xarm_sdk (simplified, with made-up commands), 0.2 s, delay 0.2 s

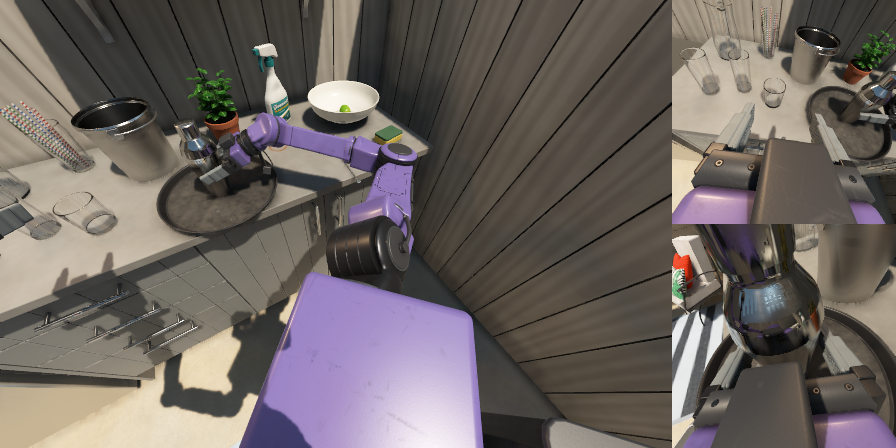R 552 -467 95, 79 47 -39, 51 -86 0, 94. L 622 -119 241, 63 -65 -42, -71 -70 0, 80. Camera 70 -72 500, 16 -58 -80, -96 -27 0
right.set_servo_cartesian([552.2, -466.5, 94.6, -179.8, -67.1, 30.2])
right.set_gripper_position(850)
left.set_servo_cartesian([622.1, -118.8, 240.5, -179.8, -64.9, -45.8])
left.set_gripper_position(727)

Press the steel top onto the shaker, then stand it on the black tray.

right.set_servo_cartesian([506.7, -493.4, 109.7, -179.7, -67.0, 30.2])
